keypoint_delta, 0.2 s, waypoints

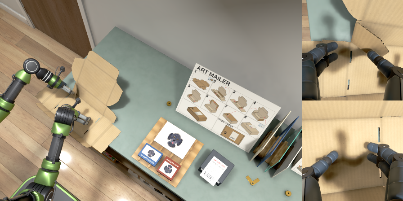R -356 1381 591, 35 91 22, 77 -15 -62, 55, tips 0 -37 146, 12 35 146, -12 35 146. L -448 1356 738, 29 95 14, 76 -14 -63, 56, tips 0 37 145, 12 -36 147, -12 -36 147. Base. Camera 2207, 0 90 44, 100 0 0

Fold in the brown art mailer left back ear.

R498512500493504501510497489t500489501i500500500m500500500 L478493500507499499500500505t500500500i500501500m500501500 B500500500
